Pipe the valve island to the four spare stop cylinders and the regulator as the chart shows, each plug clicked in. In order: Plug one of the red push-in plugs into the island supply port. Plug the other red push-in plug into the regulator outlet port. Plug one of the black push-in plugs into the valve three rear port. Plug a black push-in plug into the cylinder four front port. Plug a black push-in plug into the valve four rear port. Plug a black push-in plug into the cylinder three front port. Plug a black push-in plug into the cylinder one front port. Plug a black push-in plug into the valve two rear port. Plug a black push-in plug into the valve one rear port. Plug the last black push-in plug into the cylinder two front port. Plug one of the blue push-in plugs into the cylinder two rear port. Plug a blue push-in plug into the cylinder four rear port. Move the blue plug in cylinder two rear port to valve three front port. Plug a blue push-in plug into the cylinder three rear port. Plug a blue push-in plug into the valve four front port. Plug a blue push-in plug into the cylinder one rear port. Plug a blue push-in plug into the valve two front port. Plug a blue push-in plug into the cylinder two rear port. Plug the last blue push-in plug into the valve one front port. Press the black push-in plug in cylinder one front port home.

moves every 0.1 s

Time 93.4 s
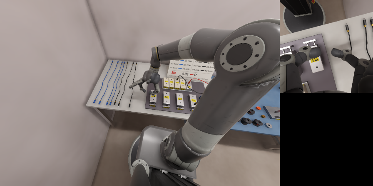C557 R509644339480591464408495540023t500476658i530625657m500522660r470625657e554526285 E513557

R452521508495484509500
R452522509495485508500
R453524508494486507500
R456527505494487506500
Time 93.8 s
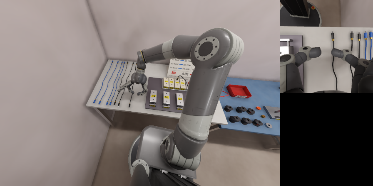C557 R488654342480585451402488518023t500476658i530625657m500522660r470625657e553539308 E513557

R464529502496489505500
R474527499497492504500
R485522497498496502500
R494517496
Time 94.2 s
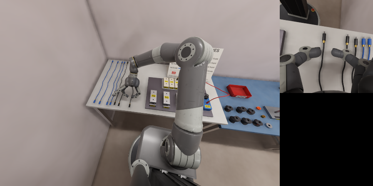C557 R478664341483581444402485508023t500476658i530625657m500522660r470625657e548552322 E513557

R498509497
hold
hold
hold
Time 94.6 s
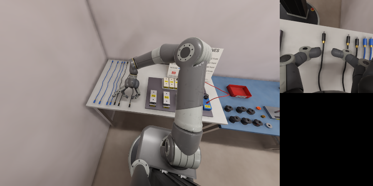C557 R477666341482581445402484509023t500476658i530625657m500522660r470625657e548552323 E513557

R500504494500500501500
R499509488
R498514484
R497518482499501500500
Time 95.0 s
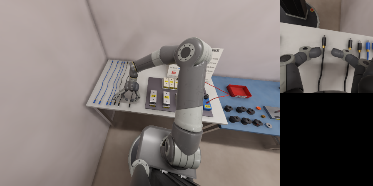C557 R477671335481581445402484509023t500476658i530625657m500522660r470625657e548553323 E513557

R498520486
R499518492
R500512496500500501500
R500507498
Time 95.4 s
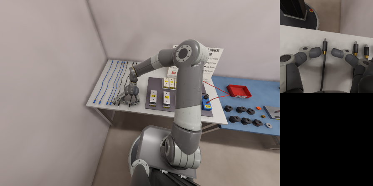C557 R476677332481580444402483510023t500476658i530625657m500522660r470625657e548556325 E513557

R501504500
hold
Rt500503501m500496500
Rt500504501m500495500
Rm500495500
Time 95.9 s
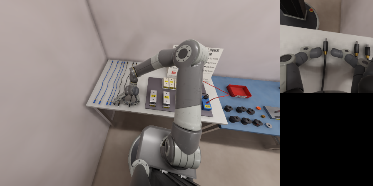C557 R476678332481581444402484510018t500478657i530625657m500520660r470625657e547556326 E513557

Rt500503501m500495500
Rt500502501m500495500
Rt500502501m500495500
Rt500503501m500495500
